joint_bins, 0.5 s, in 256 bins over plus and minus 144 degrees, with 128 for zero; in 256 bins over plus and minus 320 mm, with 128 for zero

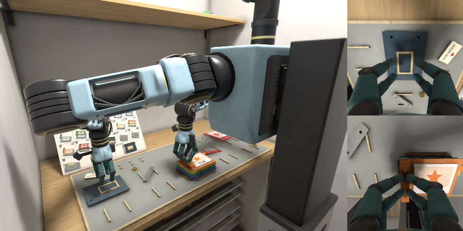R joints 73 6 -102 102 -109 80 10, 309 63 89, 0 0 -100, 0 -100 0, 3, tips 19 -10 129, 19 9 130, -19 9 130, -19 -10 130. L joints 63 78 -88 106 -103 68 31, 405 379 74, 0 0 -100, 100 0 0, 36, tips 18 26 131, 19 -26 131, -19 -26 131, -19 26 131. Torso joints 746. Base. Camera -256 520 501, 78 -55 -29, -58 -81 -1

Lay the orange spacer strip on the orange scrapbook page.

127 128 127 127 127 127 128 1 128 128 128 128 128 128 128 128 128 128 128 128 128 128 128 128 128 128 128 83 128 128 128 128 128 128 128 128 128 128 128 128 128 128 128 128
